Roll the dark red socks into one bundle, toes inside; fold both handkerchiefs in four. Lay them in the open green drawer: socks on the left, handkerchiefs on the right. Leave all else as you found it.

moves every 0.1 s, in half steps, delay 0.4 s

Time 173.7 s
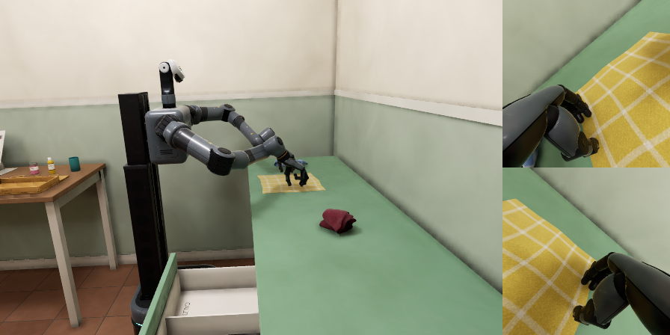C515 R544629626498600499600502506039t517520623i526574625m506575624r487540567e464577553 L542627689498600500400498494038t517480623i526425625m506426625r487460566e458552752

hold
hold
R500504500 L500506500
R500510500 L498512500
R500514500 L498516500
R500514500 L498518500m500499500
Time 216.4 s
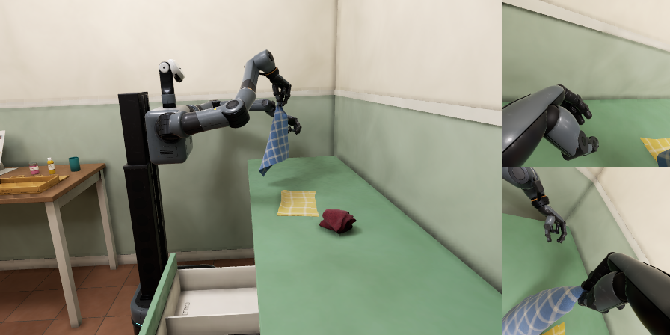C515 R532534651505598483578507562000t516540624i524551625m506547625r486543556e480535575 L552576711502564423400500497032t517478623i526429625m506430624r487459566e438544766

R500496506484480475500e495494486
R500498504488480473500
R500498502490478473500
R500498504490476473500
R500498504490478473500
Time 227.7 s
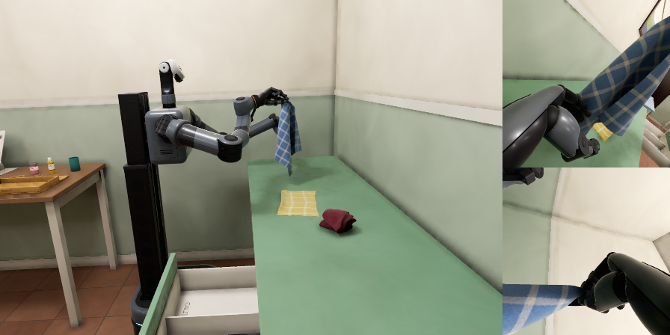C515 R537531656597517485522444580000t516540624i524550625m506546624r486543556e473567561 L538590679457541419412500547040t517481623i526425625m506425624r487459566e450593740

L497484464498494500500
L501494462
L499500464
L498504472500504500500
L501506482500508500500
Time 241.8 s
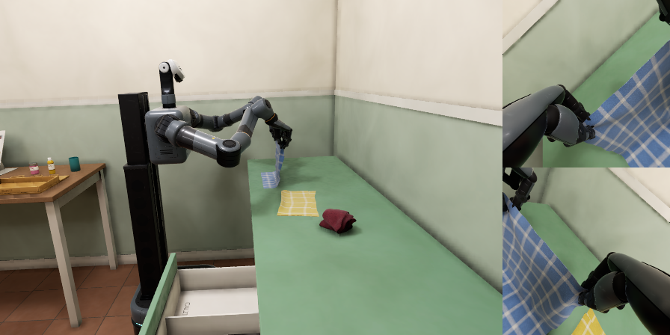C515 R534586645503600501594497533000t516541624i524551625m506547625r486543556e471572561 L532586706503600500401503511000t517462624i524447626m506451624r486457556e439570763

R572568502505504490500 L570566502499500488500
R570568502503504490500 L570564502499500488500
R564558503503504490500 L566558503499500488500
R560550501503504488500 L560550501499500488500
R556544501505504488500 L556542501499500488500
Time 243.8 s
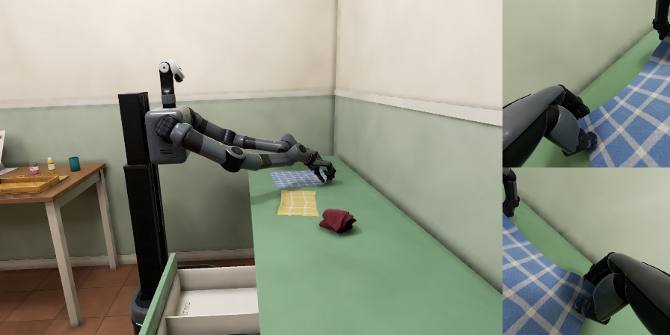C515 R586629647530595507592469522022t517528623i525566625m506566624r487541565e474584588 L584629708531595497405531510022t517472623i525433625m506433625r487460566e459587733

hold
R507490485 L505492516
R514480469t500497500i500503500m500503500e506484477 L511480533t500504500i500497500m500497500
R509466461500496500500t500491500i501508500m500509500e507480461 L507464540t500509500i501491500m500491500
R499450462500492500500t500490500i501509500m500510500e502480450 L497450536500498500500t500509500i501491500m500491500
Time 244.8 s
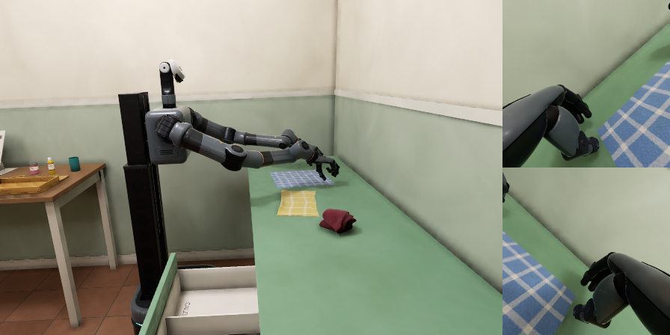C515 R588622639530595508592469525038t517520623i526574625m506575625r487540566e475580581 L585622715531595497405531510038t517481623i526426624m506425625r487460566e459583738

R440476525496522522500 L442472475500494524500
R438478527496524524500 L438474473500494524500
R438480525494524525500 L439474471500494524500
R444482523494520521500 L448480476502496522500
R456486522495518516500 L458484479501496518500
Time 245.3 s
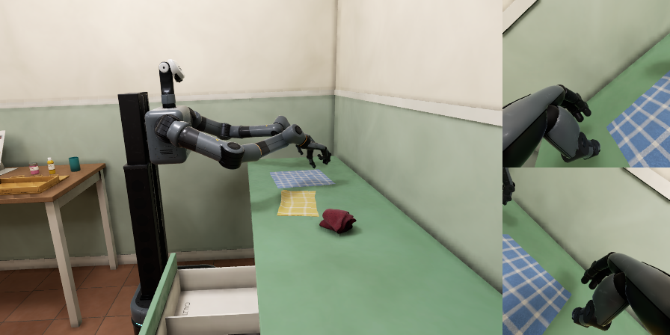C515 R574607639521598507594478527045t517516623i526577625m506578625r487540566e474575569 L572606714522597499403522503043t517483623i526423624m506423625r487460566e453579748

R467492515497514514500e509488515 L469488484499496514500
R477494510499508510500 L477490488499498510500
R488494505498504504500 L487494493
hold
hold
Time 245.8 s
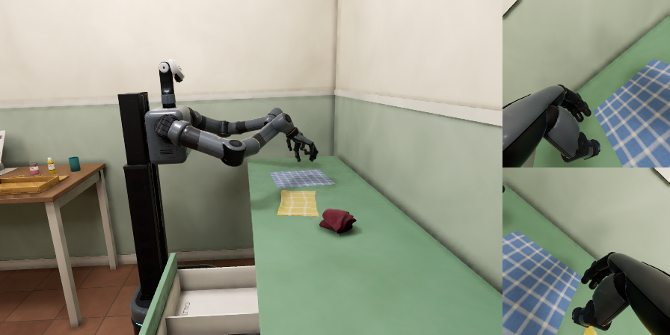C515 R558602645503600501600497507045t517516623i526577625m506578625r487540566e476574573 L556600708503600501400503498043t517483623i526423624m506423625r487460566e453576750

hold
hold
hold
R504518498t500502500i500498500m500499500 L500518498t500498500m500501500
R508540497500498502500t500509499i500495499m500496499r500500499 L502540498500498500500t501491499i500503500m500504499r500500499
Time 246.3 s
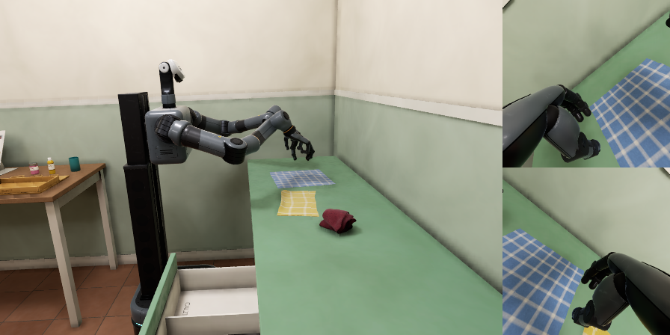C515 R555601646499600500600501503045t517516623i526577625m506578625r487540566e477572575 L553599706499600500400499497043t517483623i526423624m506423625r487460566e453575750

R514560497502496502500t500503500i500498499m500499499r500499500 L504560496500496500500t500497500i500500501m500501500r500500501e494518497
R516570497502496500500t500509499i500496499m500495499r500500499 L503570494500494500500t500491499i500504500m500504499r500500499
R514574495500496500500t500497501i500501501m500500501r500500501 L504572496500494500500t499503500i500501500m500500501r500500501
R512570497500496500500m500500501 L502570496500496500500
R508562497 L500562498t500505501
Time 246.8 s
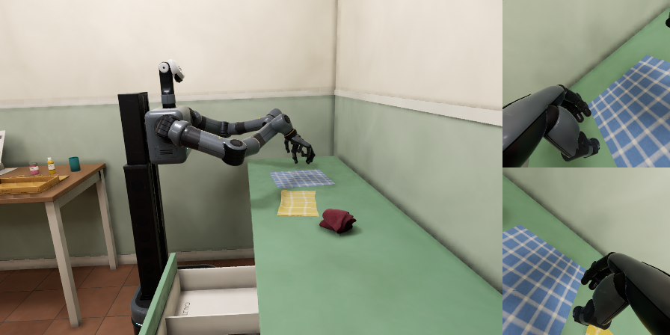C515 R556606646498600500600502504037t517521623i526574624m506575624r487540566e476574575 L553604706498600500400498496037t517478623i526425624m506425624r487460566e453577750

R504556498i500501500 L500556500
R502546500 L500546498
R500538500 L500536498
R500520500 L500520500
L498508500
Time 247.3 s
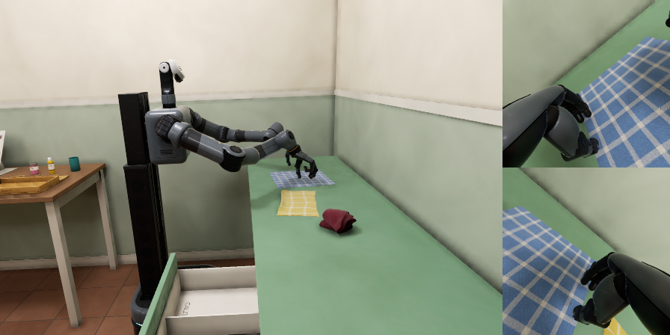C515 R559625645498600500600502507039t517519624i526574625m506575625r487540567e474580576 L554623705498600500400498492038t517480623i526426624m506425625r487460567e451583747

hold
hold
hold
hold
R500502500 L500502500
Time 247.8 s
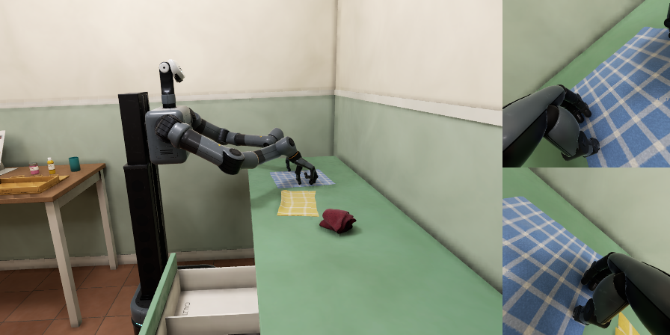C515 R559632645498600500600502508039t517519624i526575625m506575625r487540567e472583578 L554630705498600500400498493038t517481624i526426624m506425625r487460567e450586746

R500508500 L500508500
R500514500 L500512500
R498516500 L500514500
R498518500 L500516500
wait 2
L500516500
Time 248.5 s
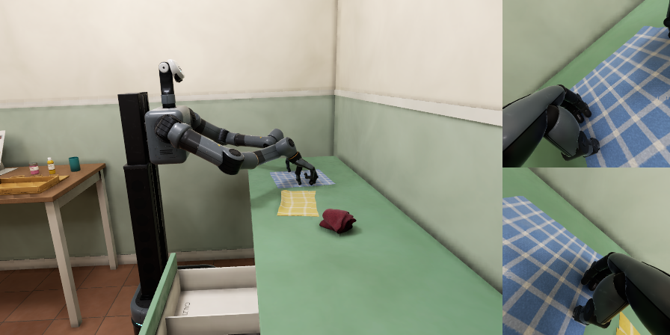C515 R560633645499600500600501508039t517519624i526574625m506574624r487540567e472584578 L554631705499600500400499493038t517481624i526426624m506426625r487460567e450587746

R500518500 L498518500
R500520500t500506500i499495500m500496501 L498520500500500502500t500494500i500504500m500505500
Rm500496500
Ri499495500m500495500 Lm500505500
R500522498t500505500i499494500m500495500 L502522502t500494500i500504500m500505500
Rt500506500 Li500504500m500505500
Ri499494500m500496501 Lt501493499i500504500m500505500
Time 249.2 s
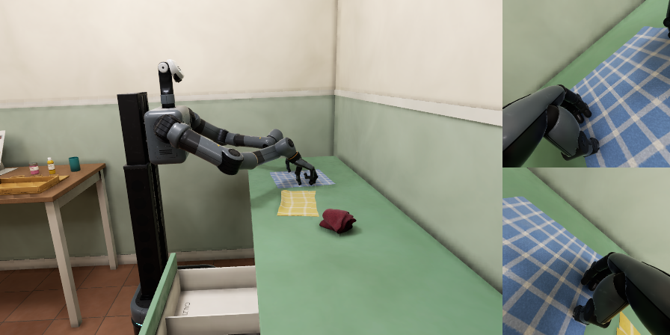C515 R559633645499600500600501508036t517521624i526573625m506573624r487540567e472584578 L554631704500600500400500493035t516479624i526428624m506428625r487460567e449587746

Rt500506499i499494499m500496500 Lt501493499i500504500m500505500
R504524500t500506499i499494499m500495500 Lt501493499i500504500m500505500
Rt500506500i499494500m500495500 Li500504500m500505500
Rt501501500m500496500 Lt501493500i500504500m500505500
Rt501500500i500496500m500496500 L504524502i500504500m500505500
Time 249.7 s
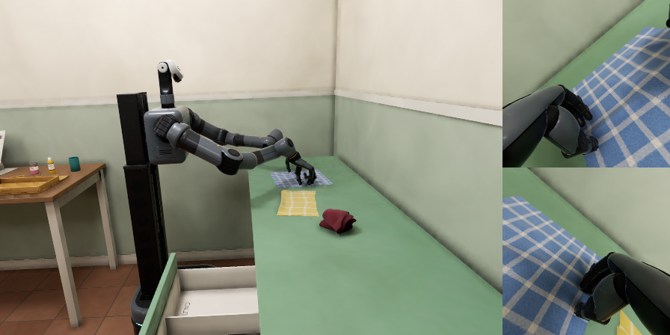C515 R559632645499600501600501508024t516525624i525566625m506566625r487540567e472584578 L553631704499600500400499493026t516477624i525433624m506435624r487460567e449587746

Ri499494500m500496501 Lt501493499i500504500m500505500
Rm500496501 Lt501491499i500504500m500505500
Ri500495500m500496500 L504522504t501490499i500504500m500505500
R502524498i499494500m500495500 Li500504500m500505500
Ri499494499m500495500 Lt501489499i500504500m500505500
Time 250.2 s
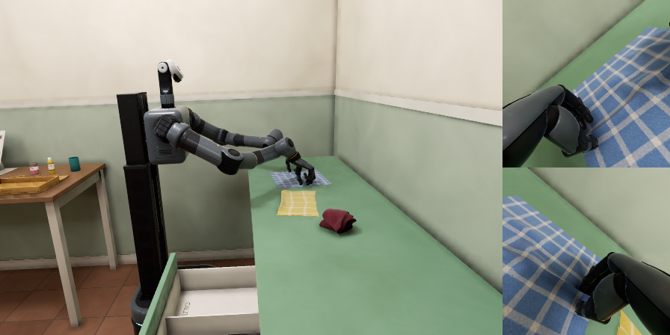C515 R559633645499600501600501508015t516527624i524558625m506559624r487540567e472584578 L553631704499600500400499493018t516476624i525439624m506443625r487460567e450587746

Rm500496500 Lt501489499i500505500m500504500
Rm500496500 Lt501488499i500505500m500503500
Rt501510498i500498499m500498499r500500499 Lt501488499i500505500
R504524500t502518496i499494498m500496497r500500497 Lt501487498i500505499
Rt503524493i499491497m500493496 Lt501486498
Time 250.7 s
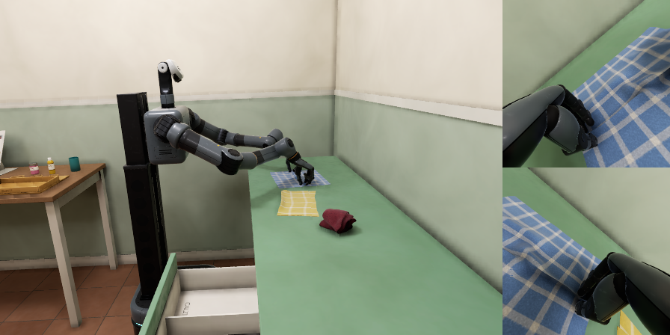C515 R559633645499600501600501508007t516527624i524549624m506551624r487540567e472584578 L553631704499600500400499493009t516474625i524445625m506451625r487460567e450587746

R506524498r500500497 Lt502486498
Rt503522493i499490496m500493497r500500497 Lt502487498
Rr500500497
Ri499489495m500493496r500500497 Lt503483495i500503499m500505497r500500499
Rt503523492m500492496r500500497 Lt503475492i499508497m500509495r500500497
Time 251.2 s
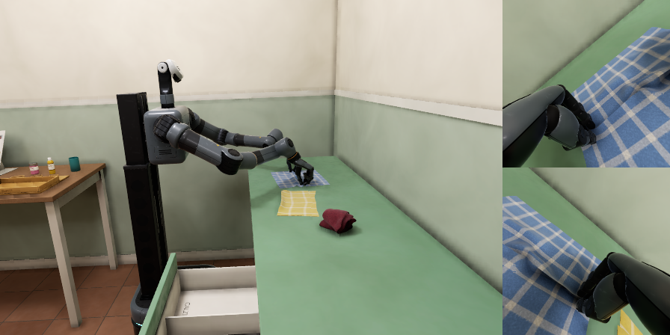C515 R558633645498600501600502508000t516531623i524548624m506547623r487540564e472584578 L553631704499600500400499493000t515469625i524451624m506452625r487460567e450587745

Lt504470489i499511496m500511494
Rr500501497 Lr500500497
Lm500510494r500500497
Rt503524492 Lr500500497
Rr500501499 Lt505471489r500500497
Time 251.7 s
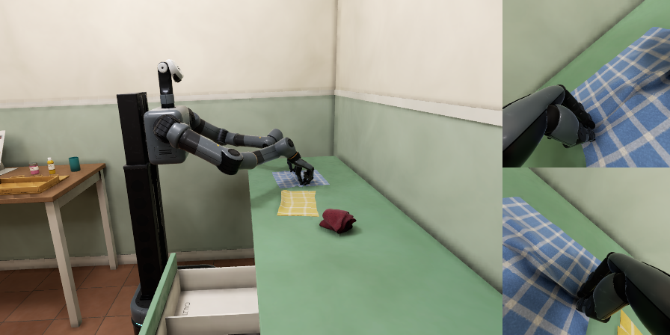C515 R559633645498600501600502508000t516531623i523546623m506546623r487540559e472584578 L553631704499600500400499493000t515465625i524451624m506453625r487459565e450587746

Rr500502499 Lr500500497
hold
R504520498 L504518504r500499497
R506500498 L504500504
R506476500 L506476503
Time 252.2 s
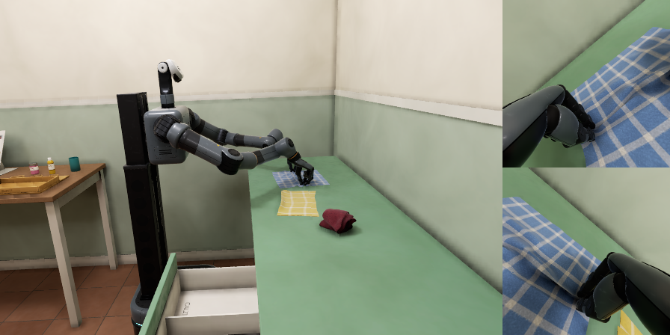C515 R559633645498600501600502508000t516531624i523546623m506546623r487542557e472584578 L553631704499600500400499493000t515465625i524452624m506453625r487459561e450587746

R504444502 L506444502r500499499
R500422502 L502422500
R500414502m500491495 L500416500r500499499
R504414504 L506414502
R511414507e519456507 L514416503
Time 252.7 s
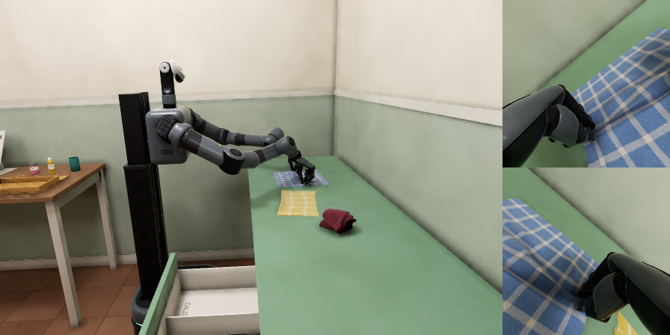C515 R560630645497600500600503507000t516531624i523546623m506546624r486543556e473584578 L555628705498600500400498492000t515464625i524452624m506453625r487458557e450586746

R515418509500498498500 L520420504500500498500
R521432510501500488500 L529434510501500488500
R527454514500504478500 L535454513502502478500
R538476517500506470500 L543474517502504472500
R542488519501504468500 L548488518500504470500
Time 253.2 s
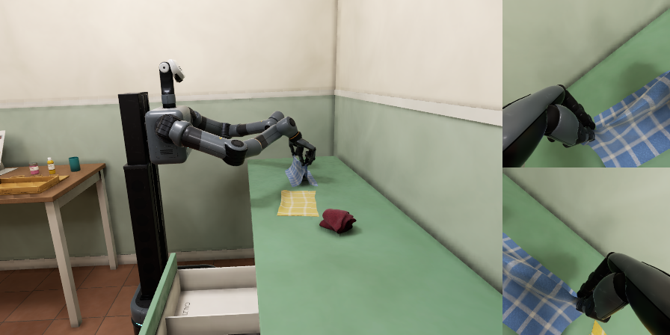C515 R562606647498600500600502507000t516531624i523546623m506546624r486543556e477575578 L557604705499600500400499493000t515464625i524452624m506453625r486457556e454578747

R538496517502504472500 L545496516500504472500e492508505
R531500514502504476500 L539498513502502476500
R523500510500502480500 L529500510501502482500
R517500507501500486500 L519502507501502486500
R508500503 L510502505
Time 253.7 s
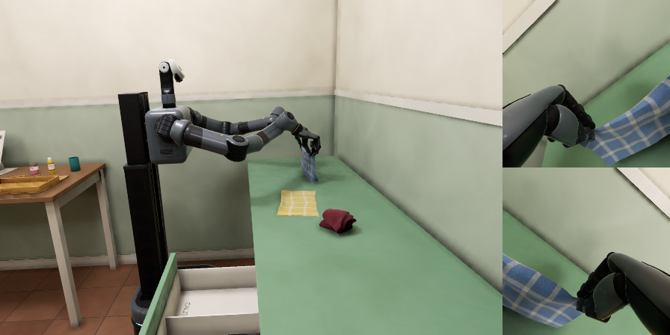C515 R572596651521598501598479505000t516531624i523546623m506546624r486543556e478571581 L569595709521598501402521495000t515464625i524452624m506453624r486457556e456576747

R502500500500500498500 L502502502
R500500500
hold
hold
hold
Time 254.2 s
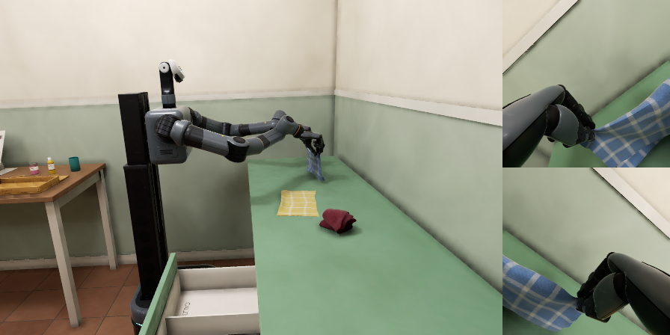C515 R577596653533594501594467503000t516531624i523546623m506546624r486543556e478573584 L575595711533594501406533497000t515464625i524452624m506453624r486457556e455578747

hold
hold
hold
hold
hold
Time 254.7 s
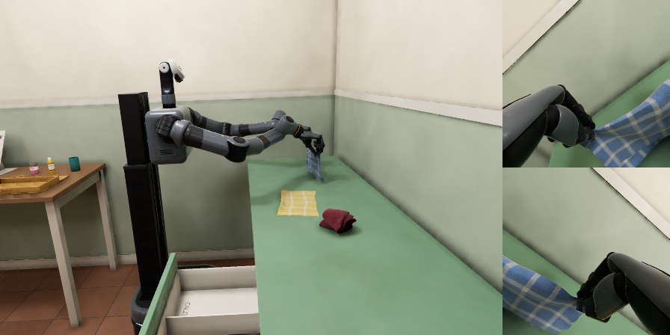C515 R577596653534594501594466503000t516531624i523546623m506546624r486543556e478573584 L575594711533594501406533497000t515464625i524452624m506453624r486457556e455578747

hold
hold
hold
R480506500 L480506498
R458514499500502498500 L459512495500500498500
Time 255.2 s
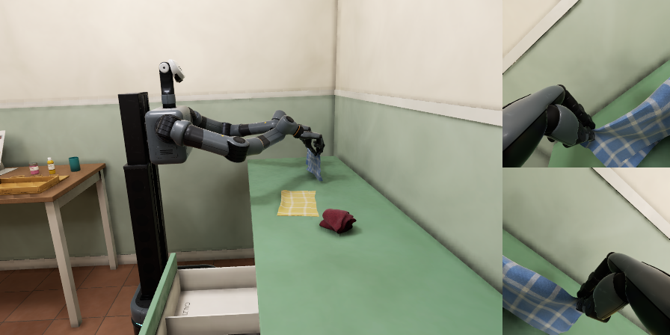C515 R577596653534594501594466503000t516531624i523546623m506546624r486543556e478573584 L575594711533594501406533497000t515464625i524452624m506453624r486457556e455578747

R446518498e485520467 L446518496
R440524499 L440522497500500498500
R438538497500500494500 L438536497499500492500
R440548497501500488500 L438548497499502488500
R440554497501500488500 L438554497499502490500
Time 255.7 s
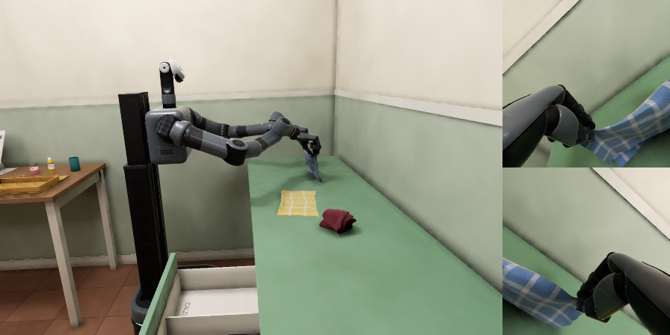C515 R571598653535594501594465503000t516531624i523546623m506546624r486543556e477575581 L569596711534594501406534497000t515464625i524452624m506453624r486457556e452580749

R438554499499500492500e472536474 L438554497501500492500e437530517
R436556499e474530478 L436556497e439524517
R438554497e472530480 L434554497
R436554497e470530482 L434552497
R436550497e471528484 L436548497
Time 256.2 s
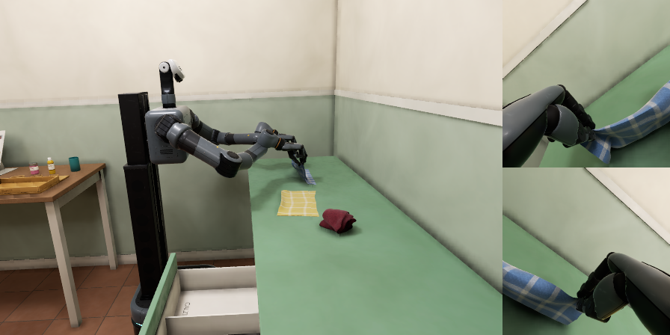C515 R554610653542591502591458503000t516531624i523546623m506546624r486543556e470585572 L552608710542591501409542497000t515464625i524452624m506453624r486457556e435589756

R438540497e473524486 L438540499
R442532499e475520488 L440530499
R442526499e477518490 L442524499
R444518499500502500500e479518490 L444518499
R450514498e483514491 L450514498
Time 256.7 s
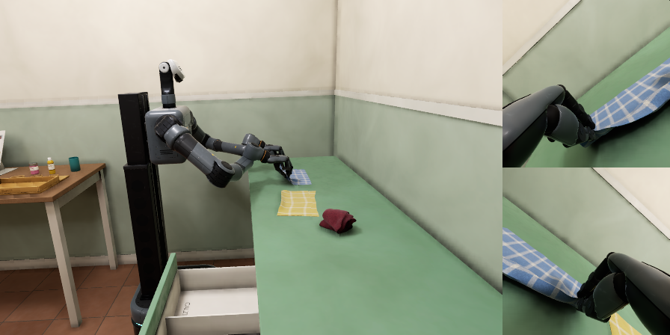C515 R536624652542591501591458503000t516531624i523546623m506546624r486543556e462593566 L534622709543590501410543497000t515464625i524452624m506453624r486457556e418594759

R462512499i499491496m500492495 L462512497t505472490
R480508500t502517495i500498499m500499498r500499503 L480508500t504481493i500503499m500502497r500501503
Rt501505498i501511502m500511500r500499505 Lt503497497i501491501m500490500r500501505
Rt501497500i502519502m500516501r500497507 Lt502508498i501484501m500481501r500502509
Rt501494500i502517500m500518501r500499506 Lt501512499i502484500m500482500r500502508
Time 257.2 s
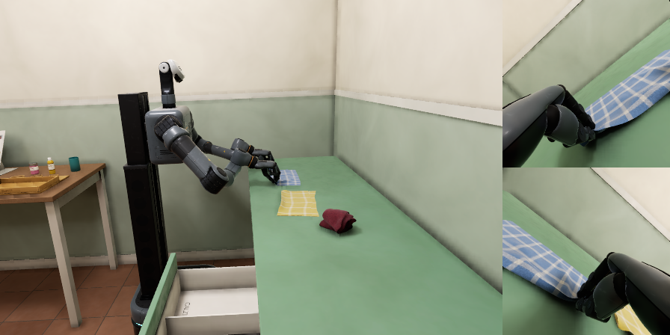C515 R521629652543590501590457502000t516531624i523546623m506546624r486543556e456598563 L519627709543590501410543497000t515464625i524452624m506453624r486457556e404595761

Ri501515499r500499505 Li501486500m500488501r500501505
Ri501508499r500500504 Lt500505500i501494499m500496500r500500502
Rt500499500 Li500499499
Li500501500m500501500
Lt500500501
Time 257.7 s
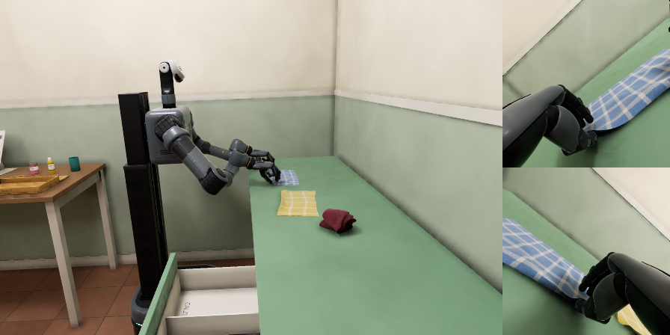C515 R519630652542591501591458502018t517528623i525562624m506564624r487541564e455599562 L518628709542591501410542497019t517471623i525436625m506434624r487460566e402595761

hold
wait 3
R492482499 L492480499
R484460499t500496500i500503500m500503500 L486460499t500502500i500498500m500498500
R482442499500498500500t500491500i501509500m500509500 L484444499t500508500i501492500m500492500
R486436499498496502500t500491500m500509500e514484497 L486436499500504504500t500510500i501490500m500490500
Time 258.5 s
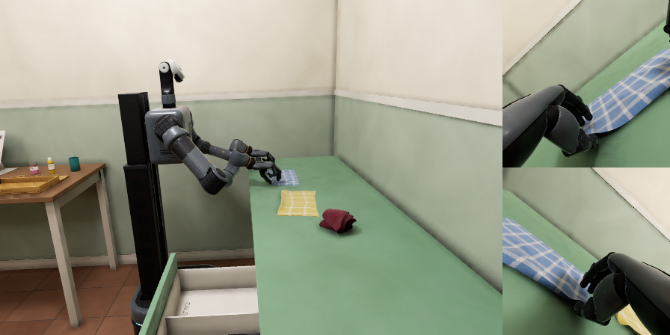C515 R519630652542591501591458502025t517526623i525568624m506567624r487541567e455599562 L518628709542591501409542497024t517474624i525433625m506433625r487460567e402595761

R498446500497490510500e517476493 L498446498501512512500
R508462501495482518500e519470486 L510460499504520520500
R518466501496476522500 L520466500504524524500
R520466498496474524500 L524466500504524526500
R522468494494476525500 L524466496504524526500
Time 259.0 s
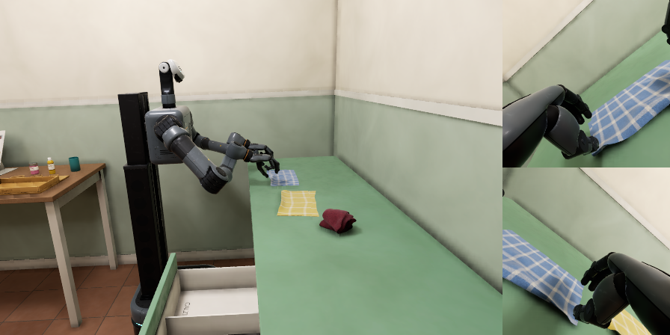C515 R516618651542591501591458503039t517519623i526575624m506575624r487541567e456597561 L514617709542591501409542498037t517480624i526426625m506426625r487460567e402589765

R521468490494476525500 L525470492502524526500
R522472480496474522500 L525476488502526522500
R524478470497472518500 L523482484503528518500
R522482456497470510500 L517488483503532510500
R521486442496468504500 L513492485502534504500
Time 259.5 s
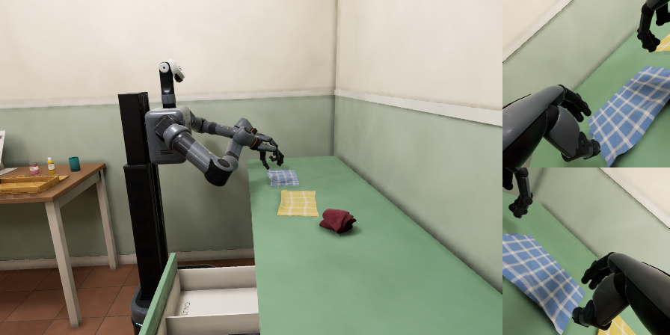C515 R520609651522598503595478524044t517517623i526577624m506577624r487541567e461588558 L519607708521598498404521520044t517484624i526423625m506423625r487460567e415570772

R520492430498466502500 L511494487502534502500
R520494422498466502500 L513494485502534502500
R521496418496466502500e468456448 L513496483502536502500
R523498416496464502500 L513498483502536502500
R523498416498464502500 L514498481502534502500
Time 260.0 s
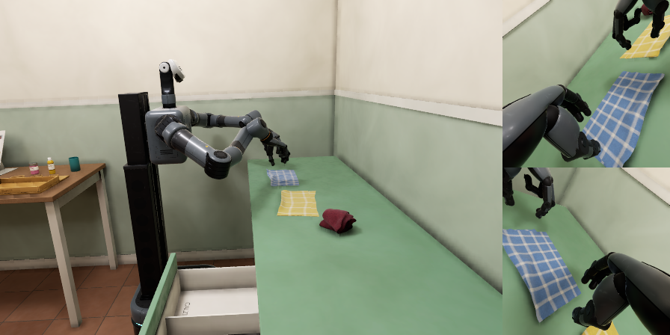C515 R526604641507600503586493550044t517517623i526577624m506577624r487541567e461579549 L524602704507600497412508547044t517484624i526423625m506423625r487460567e426564770

R521498418498466504500 L514498481504534504500
R521498418496466504500 L514498479504534504500
R521498418496464502500 L514498479502534502500
R521498416496464502500 L514498479502536502500
R521496418496466502500 L514498479502536502500
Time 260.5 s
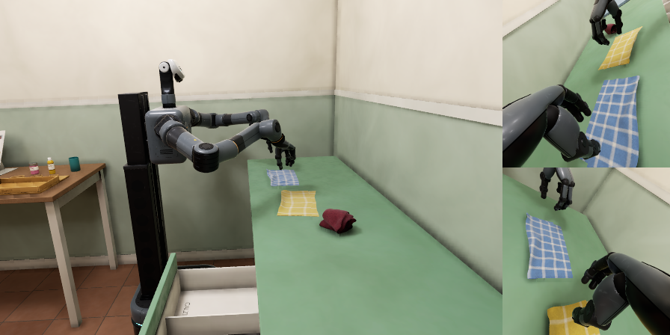C515 R532603618504600502565495576044t517517623i526577624m506577624r487541567e452568536 L528601700504600497432505573044t517484624i526423625m506423625r487460567e434565767

R522498422496468502500 L514498479502534502500
R520498428498470502500 L514498477502534502500
R515498441498474502500 L514498479502532502500
R512498451498478502500 L512498481502530502500
R509498465498484500500 L509498485502526502500
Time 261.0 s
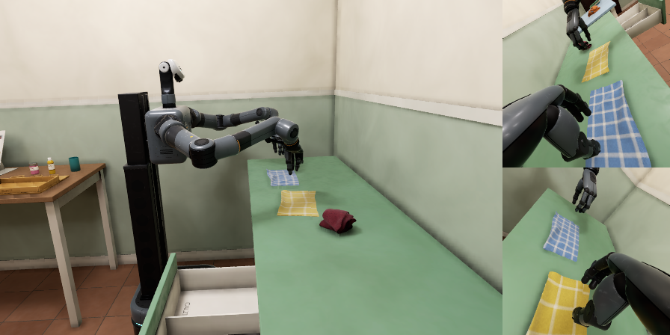C515 R538602595501600500537499593044t517517623i526577624m506577624r487541567e451564534 L531601694502600499461501592044t517484624i526423625m506423625r487460567e446567759

R506500479498492500500 L507498489502520502500
R501500492498496500500 L505498492502512500500
L503500494500508500500
hold
hold
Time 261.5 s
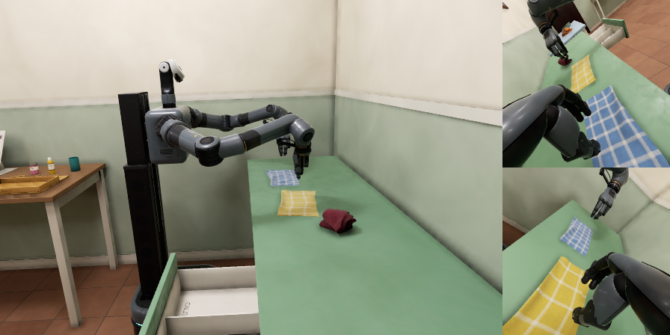C515 R542602580500600499515501599044t517517623i526577624m506577624r487541567e456563538 L535600688500600501490499599044t517484624i526423625m506423625r487460567e457567750

R500516506 L500516494
R503536512 L501536486500498500500
R503554518498498500500 L500554480502496500500
R504564522 L502564478
R502568522500498500500 L502566480500496498500
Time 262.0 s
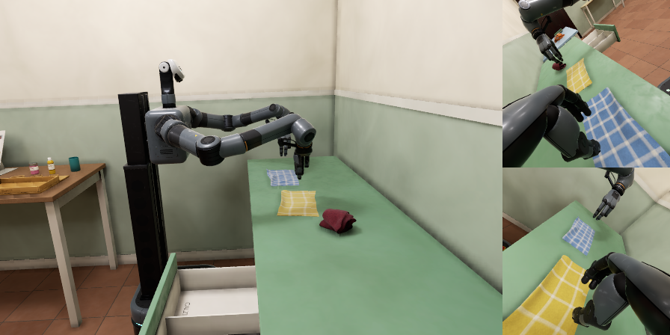C515 R543602579500600499513501599044t517517623i526577624m506577624r487541567e457563539 L536600687499600501497499600044t517484624i526423625m506423625r487460567e459567747

R501562518e503520510 L501562484e496520494
R501556512500498500500 L499558488
R500552506 L500552494
R500548502 L500546498
R500536500 L498536500
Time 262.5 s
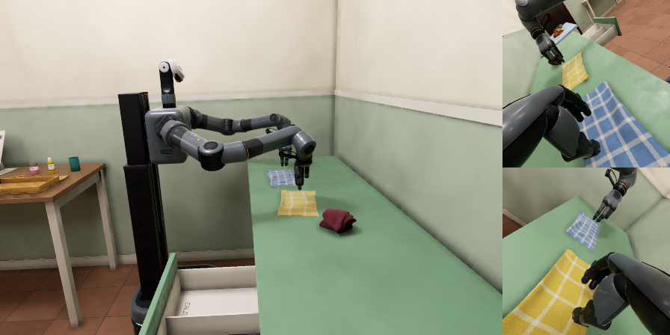C515 R543617583500600498512502599044t517517623i526577624m506577624r487541567e458570541 L536615682500600502494498600044t517484624i526423625m506423625r487460567e459573745

R500518500 L498518498
L500504500
hold
hold
R500500500 L500500500
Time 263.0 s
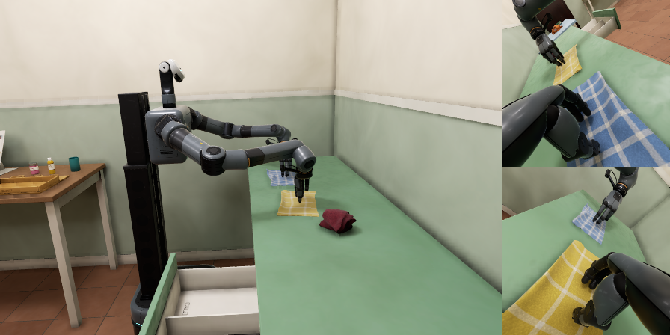C515 R543630585499600498511502599044t517517623i526577624m506577624r487541567e458574544 L536629680500600502494498600044t517484624i526423625m506423625r487460567e458578743

R500504500 L500504500
R498510500 L500510500
R498512500 L500512502
R500510500 L498510502
R500506500 L498508500
hold
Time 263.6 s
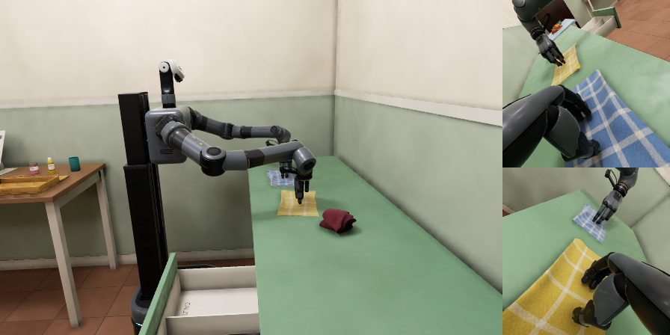C515 R543631585500600498511502599044t517517623i526577624m506577624r487541567e458575544 L536630680500600502494498600044t517484624i526423625m506423625r487460567e458578743

hold
Ri500501501
R500506500m500500501 L500510502
R502508500
R502512500 L498512502
Li500501500
Ri500502500 L500514500
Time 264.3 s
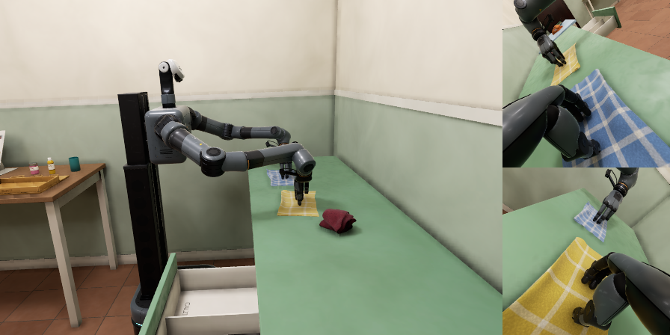C515 R543633585500600498511502599044t517517623i526576625m506577624r487541567e458575545 L536631680500600501493499600044t517484624i526423625m506423625r487460567e458579742

Rm500501500
hold
Ri500502500
R500512500
Rm500501501
Ri500503501 Li500500501m500498501
hold
R502514500m500502501 L500514502502500502500
Rt500505500i500495500m500495500 Lt500494500i500505500m500505500
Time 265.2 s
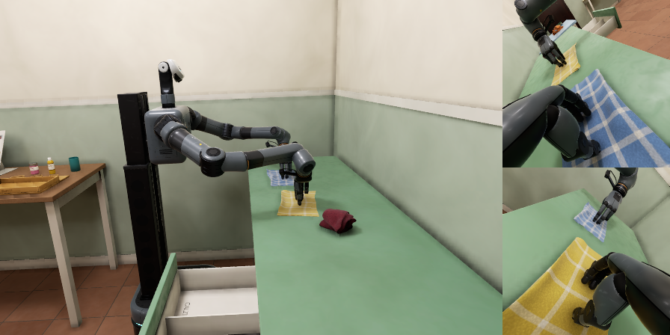C515 R543633585500600499511501599044t517517623i526576625m506577624r487541567e458576545 L536631680501600501493499600044t517484624i526423625m506424624r487460567e458579742

Li499506500
Ri499494500m500495500 L500516502t500494500i499506500m500505500
Rt500504500i499494500m500495500 Lt500495500i499506500m500505500
R500516496i499494500m500495500 Lt500495500i500501500m500505500
Rt500504500i499494500m500495500 Lt500495500m500506500
Rt500504500i499494500m500495500 Lt500494500m500506500
Rt500504500i499493499m500495500 Lm500506500
